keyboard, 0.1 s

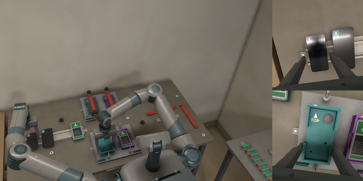R -124 1338 1012, 0 100 0, 94 0 33, 89. L -596 1333 1057, 0 100 0, 94 -1 33, 76. Base. Camera 1379, 3 65 76, 100 -5 0

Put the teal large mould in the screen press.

R> x10
